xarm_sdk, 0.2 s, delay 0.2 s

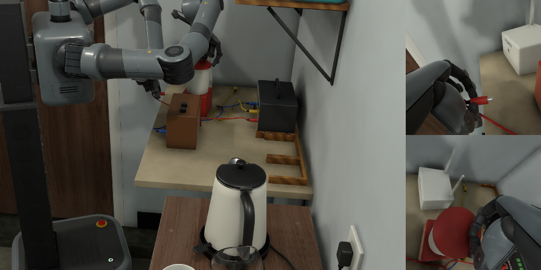R 526 -40 208, -15 -7 -99, 89 43 -17, 0, tips 16 38 107, 24 48 107, 6 44 69, -15 74 121. L 390 71 41, 38 8 -92, -11 -99 -13, 0, tips 18 -34 108, 25 -55 109, 6 -45 63, -14 -43 57. Base. Camera -43 -1591 798, 31 82 -48, 94 -33 5
right.set_servo_cartesian([525.6, -39.9, 207.8, -170.4, -0.2, 115.6])
right.set_gripper_position(0)
right.move_thumb(16.5, 37.9, 106.9)
right.move_index(24.0, 47.7, 106.8)
right.move_middle(5.6, 44.2, 69.1)
right.move_ring(-15.0, 74.1, 120.6)
left.set_servo_cartesian([390.2, 71.5, 40.9, -172.1, -21.5, -9.3])
left.set_gripper_position(0)
left.move_thumb(17.7, -33.7, 107.9)
left.move_index(24.6, -54.8, 108.7)
left.move_middle(5.6, -44.8, 63.2)
left.move_ring(-13.6, -43.2, 56.6)
base.move(0.0, 0.0, 0.0)

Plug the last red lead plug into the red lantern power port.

right.set_servo_cartesian([525.7, -42.9, 189.2, -168.5, 0.4, 115.6])
right.move_thumb(17.1, 40.6, 106.4)
right.move_index(24.2, 48.3, 107.6)
right.move_middle(5.6, 44.2, 69.3)
right.move_ring(-14.7, 74.3, 120.7)
left.set_servo_cartesian([392.3, 71.3, 40.3, -172.1, -21.4, -9.3])
left.move_thumb(22.4, -51.1, 100.3)
left.move_index(23.6, -36.8, 93.7)
left.move_middle(5.6, -44.8, 63.1)
left.move_ring(-13.5, -42.8, 56.6)
